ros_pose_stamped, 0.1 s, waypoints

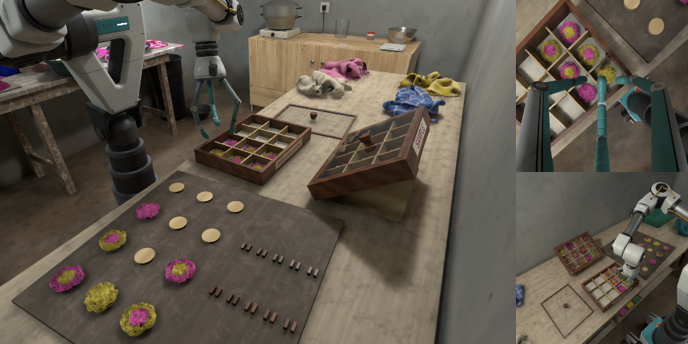R 327 106 78, 19 -15 -97, -92 -36 -12, 59, tips 0 -40 200, 32 19 200, 27 -15 166. Base. Camera 879 -474 472, -48 68 -56, 82 57 -1
pose: {position: {x: 0.3270, y: 0.1065, z: 0.0784}, orientation: {x: 0.816, y: -0.565, z: 0.121, w: 0.008}}
gripper: {position: 0.0594}
thumb: {thumb_x: 0.0000, thumb_y: -0.0402, thumb_z: 0.1996}
index: {index_x: 0.0323, index_y: 0.0188, index_z: 0.1998}
middle: {middle_x: 0.0266, middle_y: -0.0154, middle_z: 0.1658}
base: {forward: 0.0000, left: 0.0000, turn_left: 0.000}

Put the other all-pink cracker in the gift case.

pose: {position: {x: 0.3316, y: 0.0137, z: 0.0813}, orientation: {x: 0.816, y: -0.575, z: 0.056, w: 0.006}}
gripper: {position: 0.0600}
thumb: {thumb_x: 0.0000, thumb_y: -0.0400, thumb_z: 0.1996}
index: {index_x: 0.0325, index_y: 0.0190, index_z: 0.1997}
middle: {middle_x: 0.0269, middle_y: -0.0157, middle_z: 0.1662}
